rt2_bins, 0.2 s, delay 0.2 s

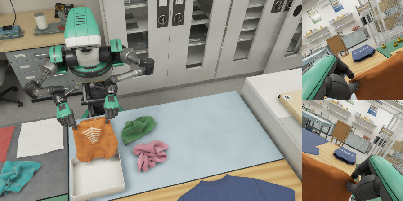R 732 -71 1068, 43 28 -86, 88 6 46, 0, tips 17 41 123, 16 58 125, 7 45 63, -11 42 56, -22 41 51. L 723 93 1066, 46 -22 -86, -89 -7 -46, 0, tips 17 -41 123, 16 -56 125, 6 -45 63, -10 -43 56, -22 -42 51. Base. Camera 1596 173 2077, -69 13 -71, 19 98 -1

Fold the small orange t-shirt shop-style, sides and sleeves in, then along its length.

0 114 127 123 129 123 128 255 128 128 128 128 128 128 128 128 128 128 128 128 128 128 128 114 127 123 128 123 128 255 128 128 128 128 128 128 128 128 128 128 128 128 128 128 128 128 128 128
